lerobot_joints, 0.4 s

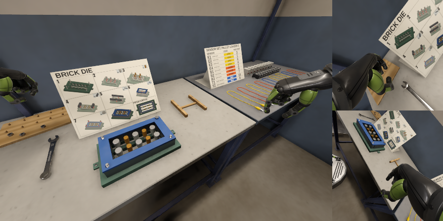R joints 100 78 -67 96 119 -92 -32, 400 -356 202, 0 0 -100, 50 87 0, 19, tips 15 23 124, 15 71 126, 7 43 74, -10 40 66, -21 40 60. L joints 131 79 -102 89 88 -83 15, 463 493 209, -1 -1 -100, -99 -11 1, 13, tips 17 -27 107, 18 -67 108, 6 -43 74, -10 -40 66, -21 -39 59. Torso joints 309. Base. Camera 107 0 440, 78 0 -62, 0 -100 0
{"right_j1.pos": 100.1, "right_j2.pos": 77.6, "right_j3.pos": -67.1, "right_j4.pos": 96.4, "right_j5.pos": 118.8, "right_j6.pos": -91.7, "right_j7.pos": -32.3, "right_grip.pos": 20, "right_thumb_x.pos": 15.4, "right_thumb_y.pos": 23.1, "right_thumb_z.pos": 124.2, "right_index_x.pos": 15.3, "right_index_y.pos": 70.6, "right_index_z.pos": 125.7, "right_middle_x.pos": 6.7, "right_middle_y.pos": 43.2, "right_middle_z.pos": 73.9, "right_ring_x.pos": -10.2, "right_ring_y.pos": 40.4, "right_ring_z.pos": 65.8, "right_little_x.pos": -21.3, "right_little_y.pos": 39.5, "right_little_z.pos": 59.6, "left_j1.pos": 130.6, "left_j2.pos": 79.1, "left_j3.pos": -101.8, "left_j4.pos": 88.7, "left_j5.pos": 88.0, "left_j6.pos": -83.0, "left_j7.pos": 15.2, "left_grip.pos": 14, "left_thumb_x.pos": 16.9, "left_thumb_y.pos": -27.1, "left_thumb_z.pos": 106.5, "left_index_x.pos": 17.6, "left_index_y.pos": -67.1, "left_index_z.pos": 108.1, "left_middle_x.pos": 6.3, "left_middle_y.pos": -43.1, "left_middle_z.pos": 74.0, "left_ring_x.pos": -10.0, "left_ring_y.pos": -40.2, "left_ring_z.pos": 65.9, "left_little_x.pos": -21.2, "left_little_y.pos": -38.7, "left_little_z.pos": 59.2, "t1.pos": 308.9, "forward.pos": 0.0, "left.pos": 0.0, "turn_left.pos": 0.0}

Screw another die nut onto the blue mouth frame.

{"right_j1.pos": 100.0, "right_j2.pos": 77.6, "right_j3.pos": -67.2, "right_j4.pos": 96.5, "right_j5.pos": 118.8, "right_j6.pos": -91.7, "right_j7.pos": -32.3, "right_grip.pos": 20, "right_thumb_x.pos": 15.2, "right_thumb_y.pos": 22.6, "right_thumb_z.pos": 124.2, "right_index_x.pos": 15.5, "right_index_y.pos": 70.5, "right_index_z.pos": 124.9, "right_middle_x.pos": 6.7, "right_middle_y.pos": 43.2, "right_middle_z.pos": 74.1, "right_ring_x.pos": -10.4, "right_ring_y.pos": 40.4, "right_ring_z.pos": 65.3, "right_little_x.pos": -21.0, "right_little_y.pos": 39.6, "right_little_z.pos": 59.7, "left_j1.pos": 123.0, "left_j2.pos": 73.7, "left_j3.pos": -104.5, "left_j4.pos": 65.8, "left_j5.pos": 86.0, "left_j6.pos": -73.1, "left_j7.pos": 8.1, "left_grip.pos": 14, "left_thumb_x.pos": 17.1, "left_thumb_y.pos": -26.2, "left_thumb_z.pos": 106.3, "left_index_x.pos": 16.9, "left_index_y.pos": -67.7, "left_index_z.pos": 108.0, "left_middle_x.pos": 6.3, "left_middle_y.pos": -43.1, "left_middle_z.pos": 74.1, "left_ring_x.pos": -10.1, "left_ring_y.pos": -40.2, "left_ring_z.pos": 66.0, "left_little_x.pos": -20.9, "left_little_y.pos": -38.8, "left_little_z.pos": 59.2, "t1.pos": 309.2, "forward.pos": 0.0, "left.pos": -0.1, "turn_left.pos": 0.0}
